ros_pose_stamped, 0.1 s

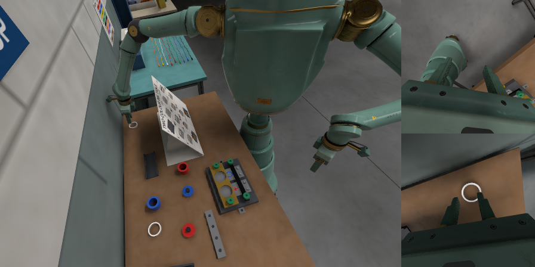R 161 -726 68, 8 -16 -98, -91 -41 -1, 37. L 337 225 142, 0 0 -100, 84 -54 0, 66. Base. Camera 802 -66 806, -61 -23 -76, -24 97 -10
right_pose: {position: {x: 0.1614, y: -0.7265, z: 0.0675}, orientation: {x: 0.836, y: -0.541, z: 0.078, w: 0.046}}
right_gripper: {position: 0.0371}
left_pose: {position: {x: 0.3371, y: 0.2246, z: 0.1424}, orientation: {x: -0.877, y: -0.480, z: 0.002, w: 0.001}}
left_gripper: {position: 0.0657}
base: {forward: 0.0000, left: 0.0000, turn_left: 0.000}

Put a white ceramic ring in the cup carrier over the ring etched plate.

right_pose: {position: {x: 0.1597, y: -0.7284, z: 0.0619}, orientation: {x: 0.835, y: -0.542, z: 0.079, w: 0.047}}
left_pose: {position: {x: 0.3373, y: 0.2250, z: 0.1422}, orientation: {x: -0.877, y: -0.480, z: 0.002, w: 0.001}}
